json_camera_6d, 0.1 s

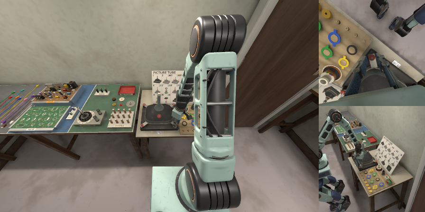R 128 131 790, 0 66 75, -60 60 -53, 33. Base. Camera 752, 0 -66 -75
{"arm": {"position": [0.128, 0.131, 0.790], "rotation": [0.802, 0.448, -0.396, -0.598, 0.601, -0.531], "gripper": 0.033}, "base": [0.000, 0.000, 0.000]}

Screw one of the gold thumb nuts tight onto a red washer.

{"arm": {"position": [0.128, 0.128, 0.787], "rotation": [0.802, 0.448, -0.396, -0.598, 0.601, -0.531], "gripper": 0.033}, "base": [0.000, 0.000, 0.000]}
